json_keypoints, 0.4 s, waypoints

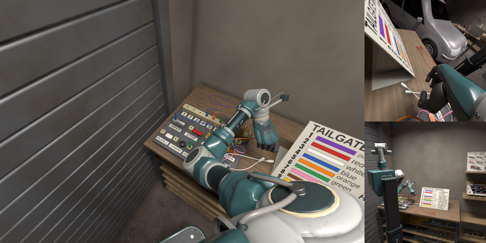R 273 -506 1003, -6 -26 -96, -97 23 0, 14, tips 17 27 106, 18 68 108, 6 44 74, -10 40 66, -21 39 60. Base. Head -25 52. Camera 121 -36 1594, 56 -26 -79, -42 -91 0
{"arm": {"points": [280.0, -475.1, 1119.1, 289.9, -509.9, 1003.5, 256.7, -502.1, 1003.3], "thumb": [17.3, 26.7, 106.0], "index": [17.6, 67.9, 107.9], "middle": [6.5, 43.5, 74.2], "ring": [-9.6, 40.3, 65.7], "little": [-21.1, 38.8, 59.6]}, "base": [0.0, 0.0, 0.000], "head": [-0.437, 0.906]}

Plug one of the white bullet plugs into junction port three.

{"arm": {"points": [286.7, -508.0, 1009.0, 268.5, -556.5, 899.4, 242.6, -534.3, 899.2], "thumb": [17.2, 26.5, 106.0], "middle": [6.5, 43.5, 74.0], "ring": [-9.7, 40.3, 65.3], "little": [-20.9, 38.7, 59.6]}, "head": [-0.436, 0.906]}
